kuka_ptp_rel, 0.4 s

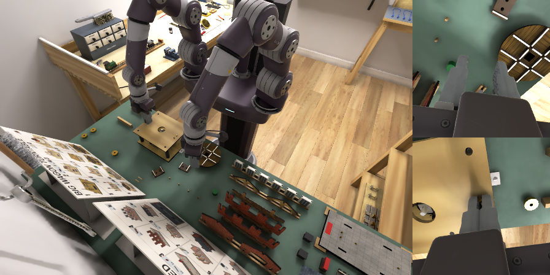R joints 9 9 34 114 3 23 -12, 355 -228 855, 0 2 -100, 1 -100 -2, 4. L joints -15 15 28 99 0 38 -51, 416 90 891, -1 0 -100, -92 -39 0, 34. Torso joints 640. Base. Camera 731 349 1508, -52 -36 -77, -58 82 1

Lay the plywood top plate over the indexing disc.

R: PTP_REL {A1 0.31, A2 1.45, A3 0.95, A4 -0.69, A5 1.32, A6 -1.50, A7 -1.57}
R: GRIP(0.0)
L: PTP_REL {A1 -0.01, A2 0.05, A3 -0.01, A4 -0.05, A5 0.00, A6 0.02, A7 0.01}
